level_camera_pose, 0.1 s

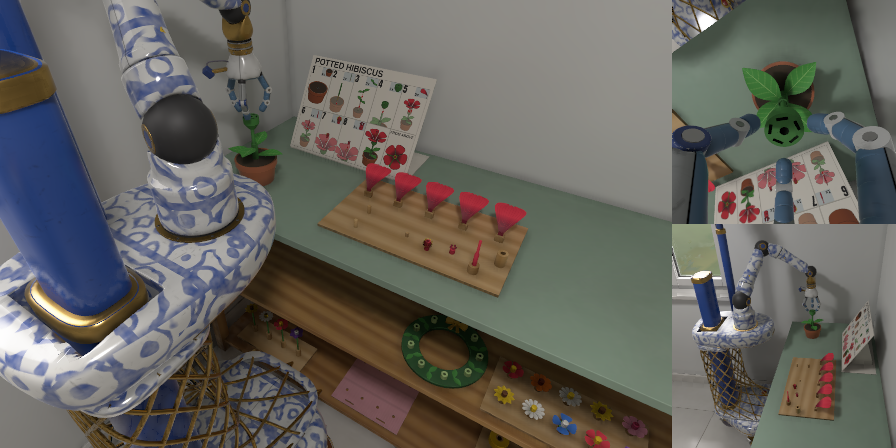R -230 453 1087, 1 100 3, 1 -3 100, 53, tips 0 -34 146, 30 17 146, -30 18 147. Camera 669, 0 61 79, 100 0 0
R443613522501600503501497600053t500500500i500500500m500500500

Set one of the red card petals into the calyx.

R443611522501600502501498600053m501500499
